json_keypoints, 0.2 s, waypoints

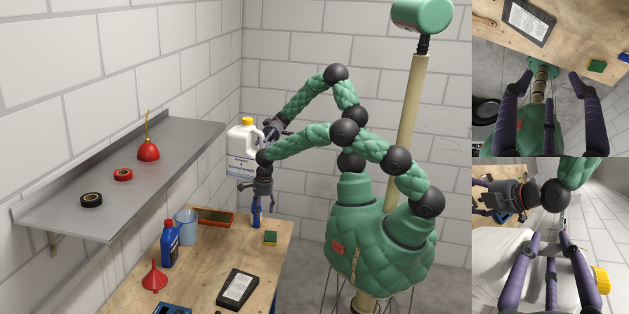R 321 -423 596, 80 57 -18, -17 50 85, 35. L 383 -308 346, 1 1 -100, 7 -100 -1, 66. Camera 1197 903 1230, -45 -80 -40, -88 48 3
{"right": {"points": [224.7, -491.1, 617.2, 325.8, -436.6, 572.6, 316.5, -409.0, 619.6]}, "left": {"points": [382.2, -309.6, 466.2, 386.3, -351.1, 345.8, 380.2, -265.6, 346.6]}}

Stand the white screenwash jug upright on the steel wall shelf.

{"right": {"points": [221.7, -491.0, 686.2, 323.7, -433.5, 658.0, 320.4, -423.0, 674.8]}, "left": {"points": [382.4, -310.0, 465.7, 386.5, -351.6, 345.4, 380.5, -266.1, 346.1]}}
